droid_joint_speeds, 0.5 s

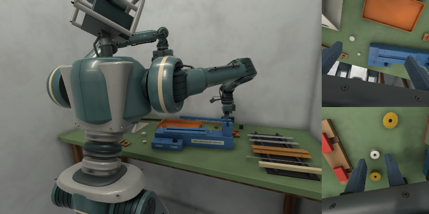R joints 100 46 -124 65 -72 69 -81, 551 -395 51, -1 0 -100, 100 8 -1, 32. L joints 129 -4 -110 54 -46 98 -126, 479 -41 371, 0 0 -100, 0 -100 0, 110. Torso joints 360. Base. Camera -456 -379 391, 90 36 -23, 36 -93 -6

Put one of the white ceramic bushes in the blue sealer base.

[-0.11, 0.00, 0.00, -0.01, -0.03, -0.12, 0.00, 0.71, 0.00, 0.00, 0.00, 0.00, 0.00, 0.00, 0.00, 0.00, 0.000, 0.000, 0.000, 0.000]
